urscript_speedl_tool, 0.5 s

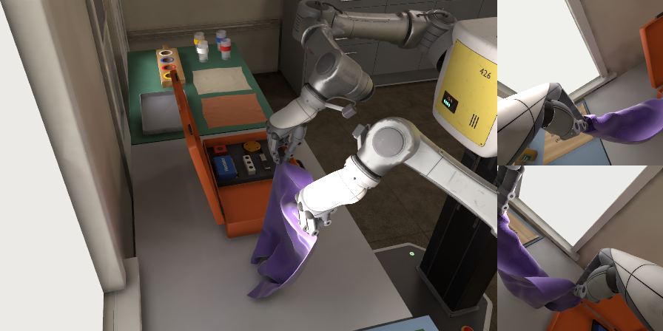R 84 599 788, -2 100 7, -95 0 -30, 0, tips 18 47 134, 17 62 135, 7 49 68, -11 46 61. L 126 598 565, -1 100 7, 96 -1 28, 0, tips 18 -46 134, 18 -57 136, 7 -48 68, -11 -47 60. Base. Camera 938, 0 62 79, 100 0 0

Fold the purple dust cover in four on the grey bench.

speedl(in_tool([-0.060, 0.098, -0.134, 0.00, -0.03, 0.07]), a=5) # right
rq_move(255) # right
set_thumb([0.000, 0.000, 0.000]) # right
set_index([0.000, 0.000, 0.000]) # right
set_middle([0.000, 0.000, 0.000]) # right
set_ring([0.000, 0.000, 0.000]) # right
speedl(in_tool([-0.002, -0.077, -0.140, 0.00, 0.03, 0.04]), a=5) # left
rq_move(254) # left
set_thumb([0.000, 0.000, 0.000]) # left
set_index([0.000, 0.000, 0.000]) # left
set_middle([0.000, 0.000, 0.000]) # left
set_ring([0.000, 0.000, 0.000]) # left
set_base([0.000, 0.000, 0.000])
